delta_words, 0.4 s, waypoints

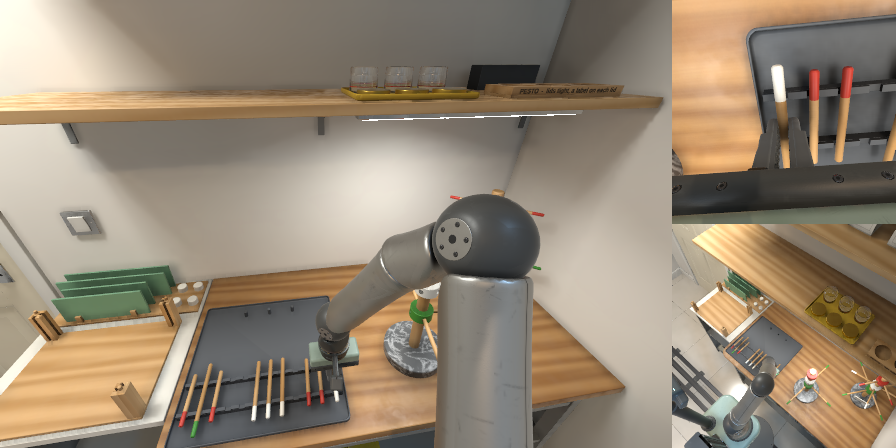R -7 679 404, -1 100 9, -99 0 -15, 9. Base. Head -9 30. Camera 724, 0 51 86, 100 0 0

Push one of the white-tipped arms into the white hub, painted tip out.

R right 22 up 93 away 82 tipnear 1 ccw 23 tipright 1 close 9 B500500500
